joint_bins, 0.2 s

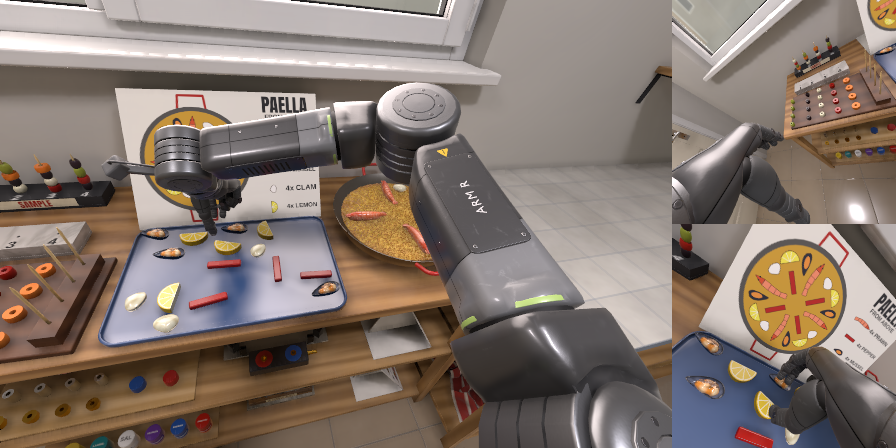R joints 116 28 -112 88 68 -79 97, 622 -171 82, 0 -1 -100, 84 -54 0, 37, tips 15 21 124, 24 73 126, 6 73 125, -10 40 66, -21 39 60. L joints 76 76 -27 112 80 -98 28, 443 400 240, 0 0 -100, -100 0 0, 96, tips 15 12 123, 21 -106 124, 4 -106 125, -13 -107 122, -28 -104 102. Torso joints 188. Base. Head -39 34. Camera 141 -54 480, 55 -52 -65, -62 -78 10

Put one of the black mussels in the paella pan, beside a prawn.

119 102 129 106 129 133 128 99 128 128 128 128 128 128 128 128 128 128 128 128 128 128 128 129 128 128 128 128 127 128 255 128 128 128 128 128 128 128 128 128 128 128 128 128 128 128 128 128 128 128 128 128
